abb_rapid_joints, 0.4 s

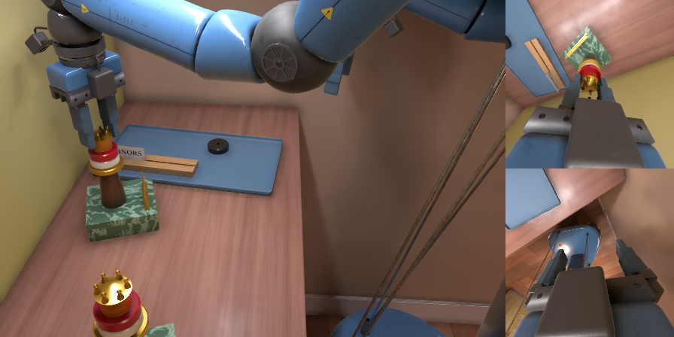R joints 3 -20 127 0 -102 -2, 324 -225 147, 8 0 -100, 0 -100 0, 94. L joints -3 30 72 0 -102 167, 609 187 176, 0 0 -100, 28 96 0, 34. Torso joints 823. Camera 152 677 561, 30 -75 -58, -93 -38 1
T_ROB_R: MoveAbsJ [2.5,-20.1,126.8,0.4,-101.8,-2.4], vmax, fine, tool0;
T_ROB_R: g_MoveTo 94.0;
T_ROB_L: MoveAbsJ [-3.2,29.8,72.0,-0.1,-102.0,167.1], vmax, fine, tool0;
T_ROB_L: g_MoveTo 34.2;
Set_torso [822.9];

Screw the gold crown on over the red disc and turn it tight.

T_ROB_L: MoveAbsJ [-3.2,29.8,72.1,-0.1,-102.0,167.0], vmax, fine, tool0;
T_ROB_L: g_MoveTo 21.6;
